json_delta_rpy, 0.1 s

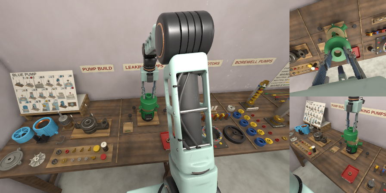R 553 -14 289, -2 0 -100, -11 -99 0, 44. Base. Camera 3 119 779, 73 -14 -66, -19 -98 0

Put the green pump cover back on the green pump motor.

{"arm": {"position": {"x": 10.5, "y": -1.7, "z": -6.5}, "grip": 0.24}}
